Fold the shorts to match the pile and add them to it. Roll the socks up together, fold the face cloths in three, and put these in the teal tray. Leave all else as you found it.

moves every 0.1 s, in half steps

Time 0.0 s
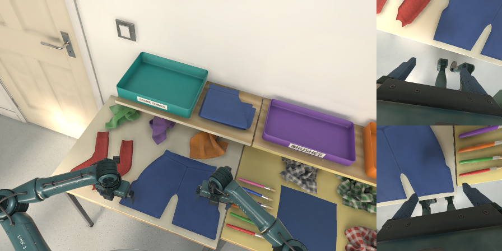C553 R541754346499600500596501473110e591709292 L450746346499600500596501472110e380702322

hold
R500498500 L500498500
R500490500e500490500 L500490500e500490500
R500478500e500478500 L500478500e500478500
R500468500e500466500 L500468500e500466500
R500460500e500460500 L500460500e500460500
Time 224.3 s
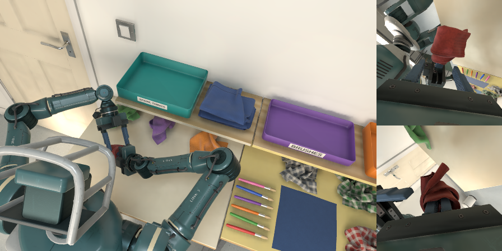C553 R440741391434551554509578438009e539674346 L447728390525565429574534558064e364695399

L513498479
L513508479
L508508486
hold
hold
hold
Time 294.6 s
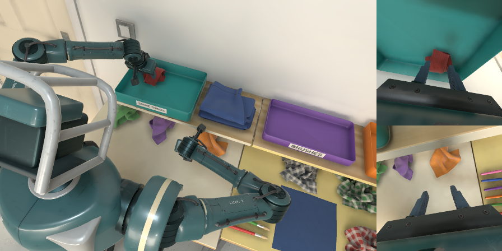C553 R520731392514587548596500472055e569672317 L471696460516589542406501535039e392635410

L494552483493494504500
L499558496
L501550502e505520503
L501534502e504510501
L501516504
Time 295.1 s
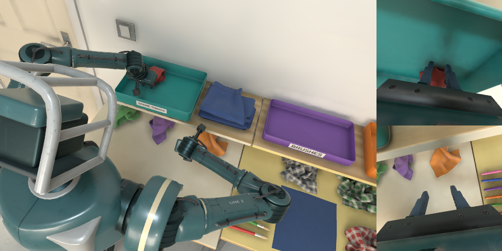C553 R520731392514587548596500472055e569672317 L470709458513591540405500532029e394640411

L503504509
L506500517
L507500521
L508500523
L507498521499500498497
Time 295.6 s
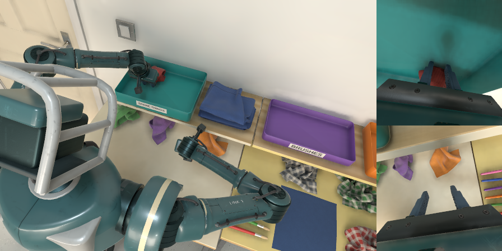C553 R520731392514587548596500472055e569672317 L471709462513591540405500532029e397642411

L507500521499500498496
L508500523
L506500519500500500503
L504500513
hold
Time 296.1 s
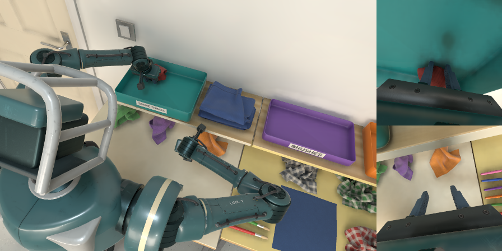C553 R520731392514587548596500472055e569672317 L473709467514591540405500532028e400644411

hold
hold
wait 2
L503498509502500499500
L506498519504500499500
L510500524
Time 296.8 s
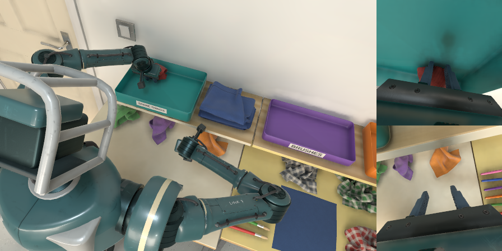C553 R520731392514587548596500472055e569672317 L473709469514590541405500532028e401644411

L510500524504500499500
L510500524
L509500522504500499500
hold
hold
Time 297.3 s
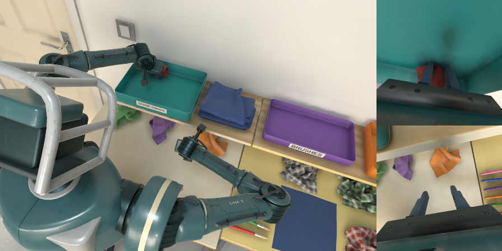C553 R520731392514587548596500472055e569672317 L476709475515589543405500532028e406647410

L500500500
hold
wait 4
L497498492498500501500
L494498481
L489492468496500501500e478476503
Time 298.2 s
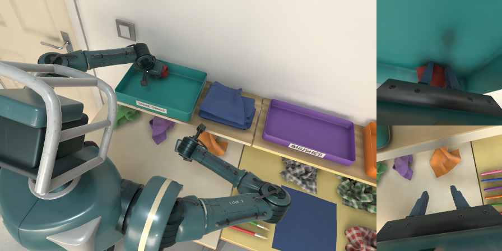C553 R520731392514587548596500472055e569672317 L475709473515589542405500532028e404646410

L486488458494500502500
L491474459
L494464468
L498454480
L499452485
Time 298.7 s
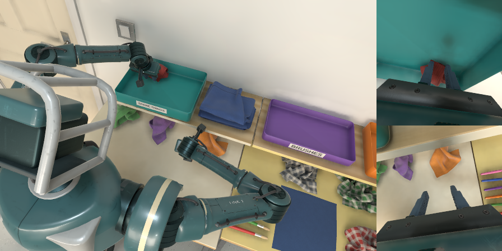C553 R520731392514587548596500472055e569672317 L473701464514590540405501532028e398639410

L500450487
L501450489
L501460489
L500472494
hold
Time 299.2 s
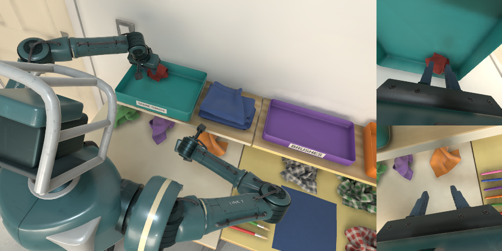C553 R520731392514587548596500472055e569672317 L473690461514590540405500532028e396633410

L500496500
hold
hold
R501516502500498500500 L501498485503500501500e497488497
R499534504502494499497 L502496468504500501500e490480495
R500550506502490499500 L505492452508500497500e482478496
